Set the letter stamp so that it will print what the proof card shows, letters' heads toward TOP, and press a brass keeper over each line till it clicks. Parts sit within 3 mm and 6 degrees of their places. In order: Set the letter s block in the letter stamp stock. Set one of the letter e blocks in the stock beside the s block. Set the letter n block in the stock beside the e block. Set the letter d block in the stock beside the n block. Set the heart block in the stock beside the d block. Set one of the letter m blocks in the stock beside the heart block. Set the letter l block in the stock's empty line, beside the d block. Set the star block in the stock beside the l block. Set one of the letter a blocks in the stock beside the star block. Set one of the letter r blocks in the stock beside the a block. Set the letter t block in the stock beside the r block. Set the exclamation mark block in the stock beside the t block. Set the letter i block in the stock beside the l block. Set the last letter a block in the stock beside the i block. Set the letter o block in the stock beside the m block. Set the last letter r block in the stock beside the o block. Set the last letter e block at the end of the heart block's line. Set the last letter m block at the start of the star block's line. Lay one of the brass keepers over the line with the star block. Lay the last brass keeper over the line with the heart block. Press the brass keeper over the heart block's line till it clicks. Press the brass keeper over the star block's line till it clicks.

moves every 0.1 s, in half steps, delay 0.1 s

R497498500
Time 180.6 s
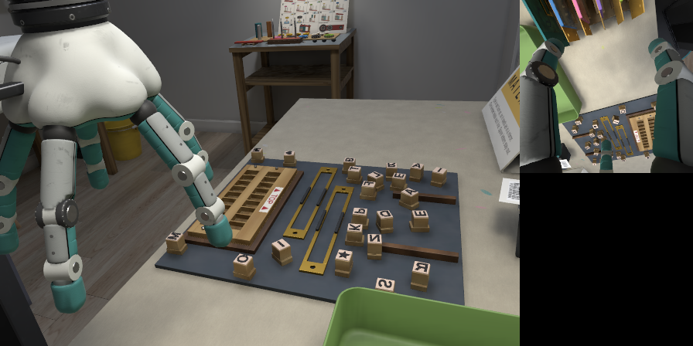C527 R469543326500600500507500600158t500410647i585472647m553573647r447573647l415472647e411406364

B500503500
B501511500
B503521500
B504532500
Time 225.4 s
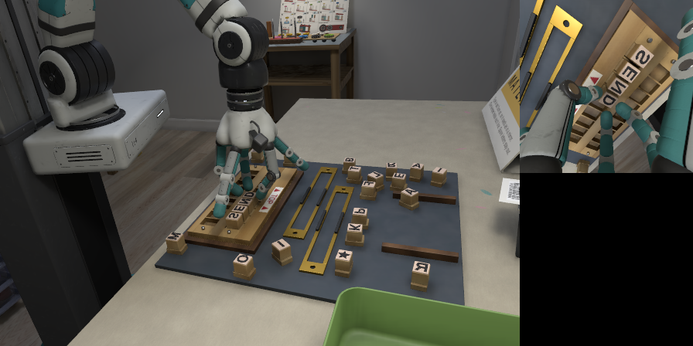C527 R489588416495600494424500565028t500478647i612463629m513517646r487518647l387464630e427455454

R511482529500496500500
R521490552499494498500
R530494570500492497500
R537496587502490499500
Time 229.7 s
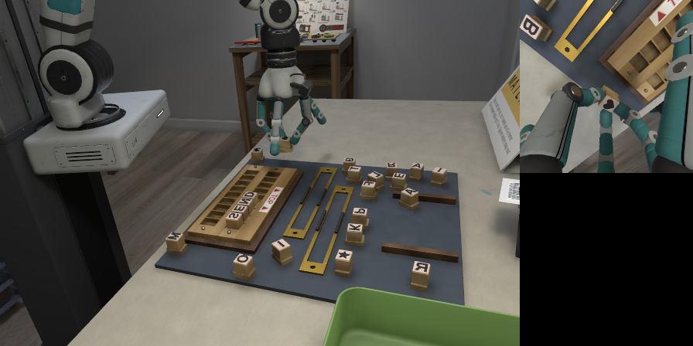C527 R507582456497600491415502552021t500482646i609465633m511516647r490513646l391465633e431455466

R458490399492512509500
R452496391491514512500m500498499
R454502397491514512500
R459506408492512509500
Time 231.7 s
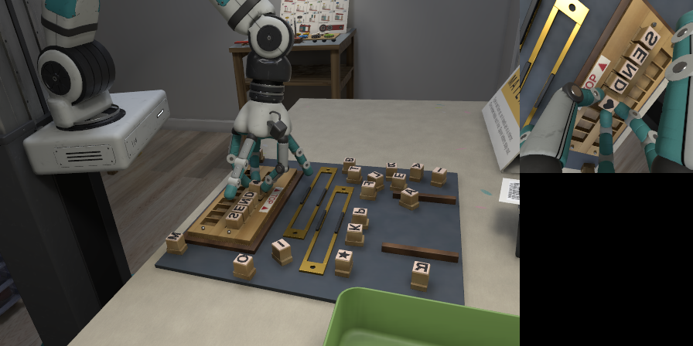C527 R492589422481597484425496566020t500482646i609465633m511516647r490513646l391465633e435457456

R495506496509500486500
R490506493513500480500
R488508494515500479500
R492504493509500486500m500499500
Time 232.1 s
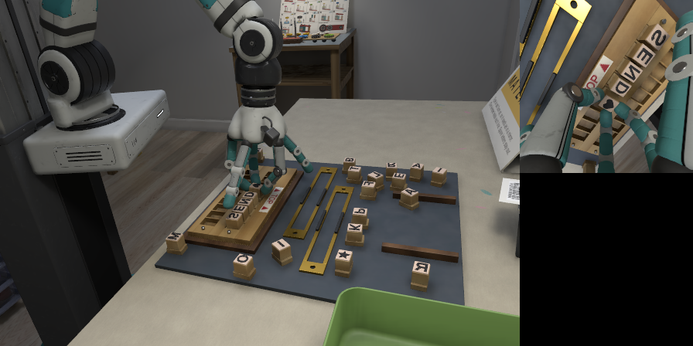C527 R492590421491599491425499566020t500482646i609465633m511516647r490513646l391465633e432456455

Rt500499500m500501500
Rr499501500
R498500501t500499500m501501500
Rt500498500m501501500r499502500
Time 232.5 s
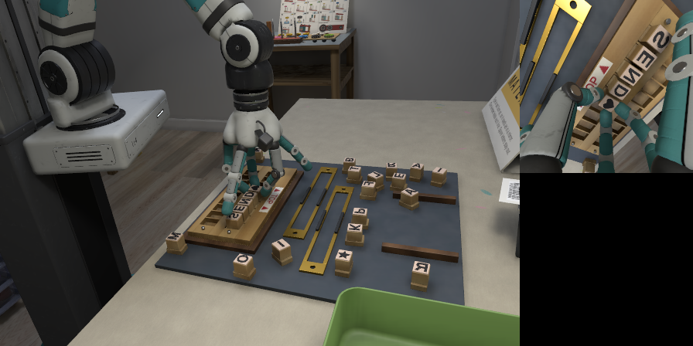C527 R491591421496600494425501566022t500481647i609465633m511517647r489514646l391465633e429456455

Rt500498500m502501500r498502500
Ri502499498m501501500r498503500l498499498
Rt500499500i503499497r499502501l497499498
Rl497499497
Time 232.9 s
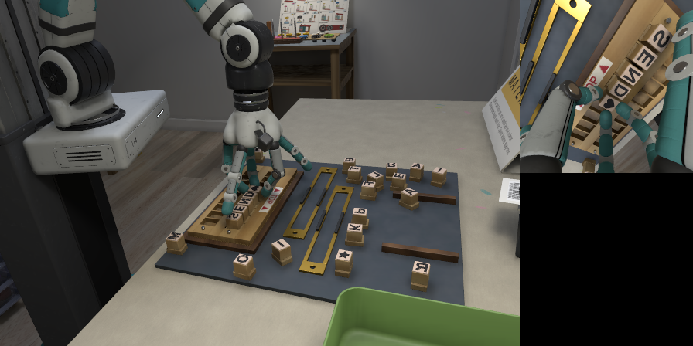C527 R491591421496600494425501566026t500479647i610464632m513518647r487516646l390464632e430456455

Rr500501501
Ri501500499l499500499
Ri501500499l499500499
hold
R499492498
R497484500
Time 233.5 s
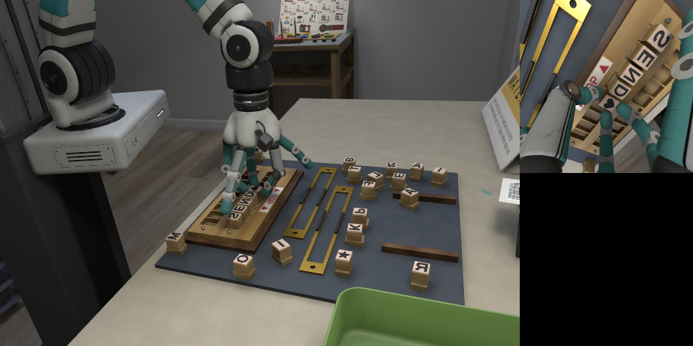C527 R491591421495600494425501566028t500478647i612464629m513518647r487517647l388464629e430456455

R497474500
R498468504
R499474518500498500500
R500482540500496500500
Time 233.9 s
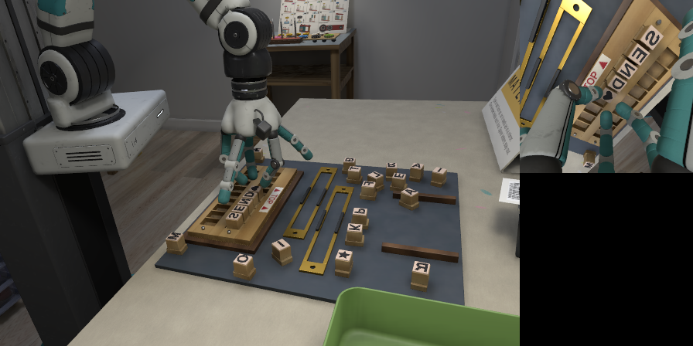C527 R491585422496600494425501566028t500478647i613463629m513518647r487517647l388463629e426454456

R498490571500494500500
R500492597502494499500
R499496620500492497500
R501500632500492497500
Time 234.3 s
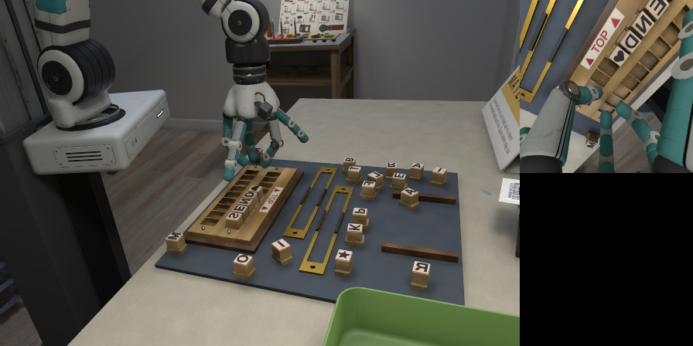C527 R491583439496600493422501563028t500478647i613463629m513518647r487517647l388463629e421453462

R499504626502492499500
R498508611502492499500
R499510583502494499500
R498512554
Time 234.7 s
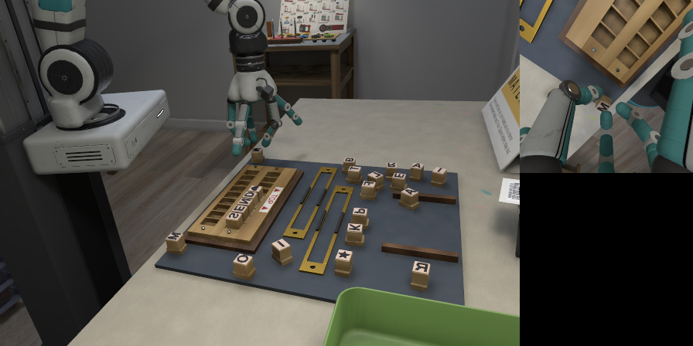C527 R492585464498600492418503558028t500478647i613463629m513518647r487517647l388463629e419452467

R499508526
hold
hold
hold
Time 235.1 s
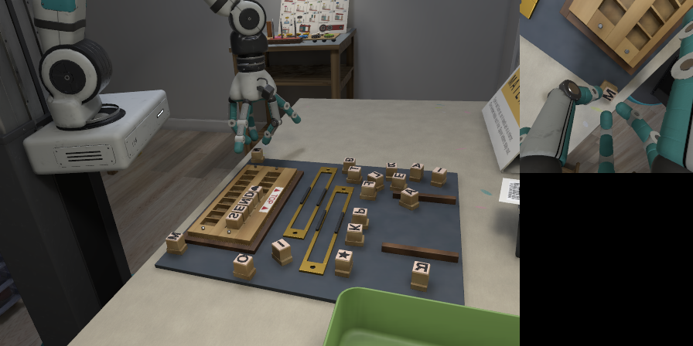C527 R492586470498600493418503557028t500478647i613463629m513518647r487517647l388463629e420452469

R497508500
R494518502500498500500
R494524502
R497524500
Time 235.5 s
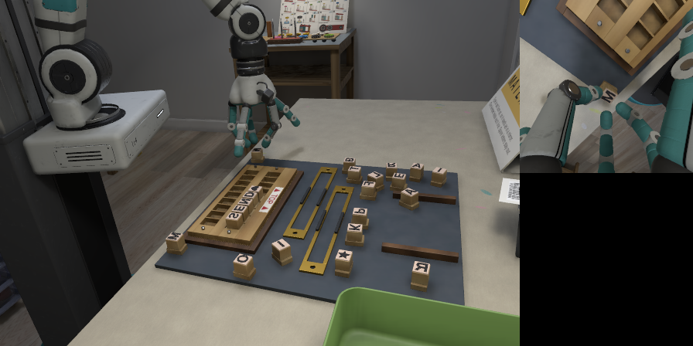C527 R491589470498600493418503557028t500478647i613463629m513518647r487517647l388463629e422453469

R499520498
R500514497t500502500m499498500r502498500
R499508498t500505500m497496500r503496500
Rt500501499m499499499r501499499
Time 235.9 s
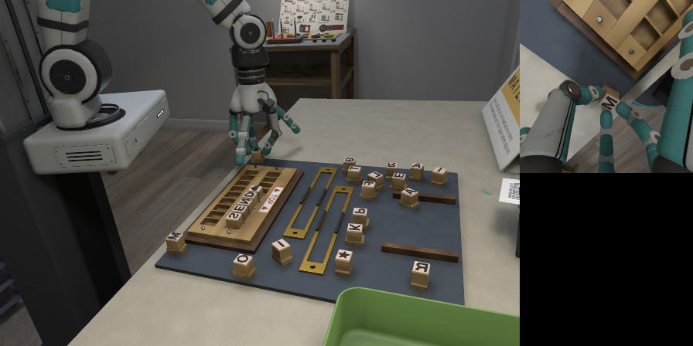C527 R491593470498600493418502557026t500479647i613463629m512517647r488517647l388463629e426454469

R499500498t500501499i498500502m499498499r501498499l501500502
Rt500502499i497501503m499498499r501498499
Rt500502500l503501503
Ri498501502
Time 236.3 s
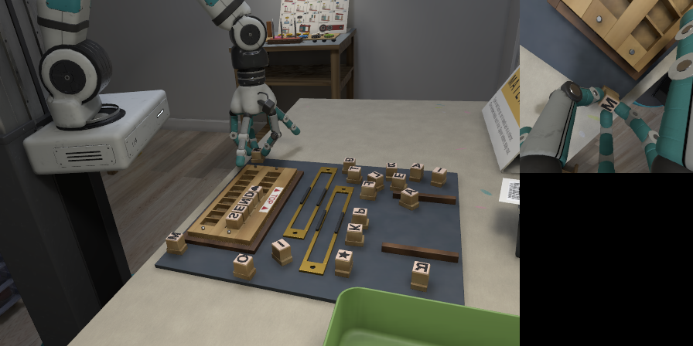C527 R491593470498600493418503557021t500481646i611464631m511516646r490514646l388464630e426454469

Rl502501502
Ri499500501
R499496498l501500501
R499490498
R499482498
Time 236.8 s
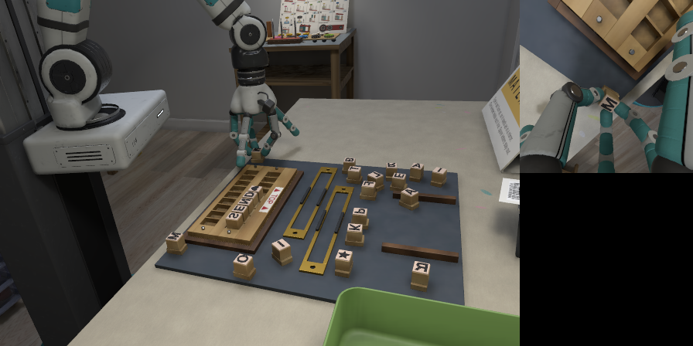C527 R491593470498600493418503557020t500481646i609464632m511516647r490513646l391464632e426454469

R499470498
R498460497i500500499l499500499
R498456481
R501460462498502504500i500501500
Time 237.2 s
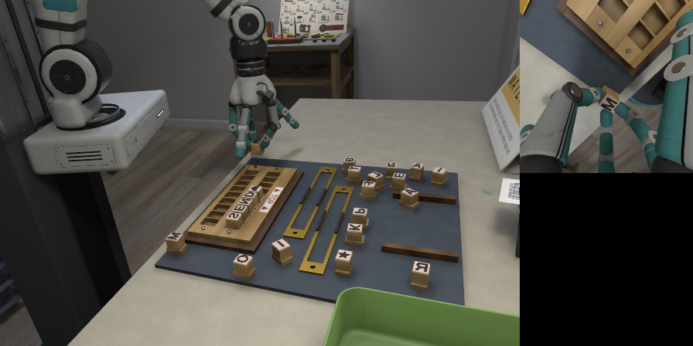C527 R491587470498600493418503557020t500481646i609464633m511516647r490513646l391464633e421452469

R504470435495506506500l501500501
R507482412493506508500i500500501
R509492394491506512500
R509496384490508513500l499500499
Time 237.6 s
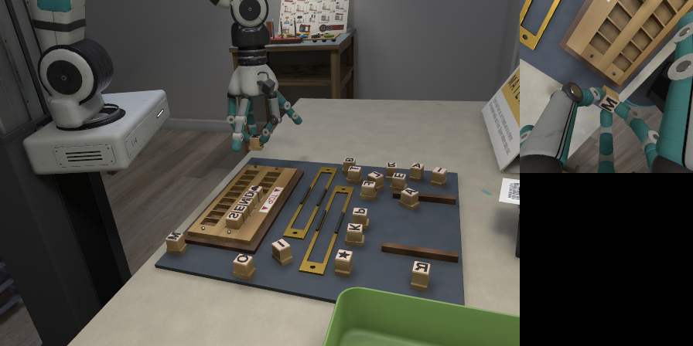C527 R492581457494599490419501559020t500481646i609465632m511516647r490513646l391464632e419452467

R508502390490508510500i501500499
R506506401492506509500
R502508426493504508500
R503510450494502505500
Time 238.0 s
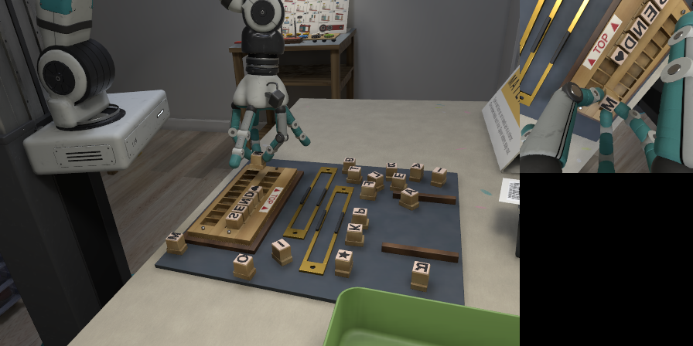C527 R493581434486598485423498563020t500481646i609465633m511516647r490513646l392465634e427454461

R501506474i502499498
hold
hold
hold
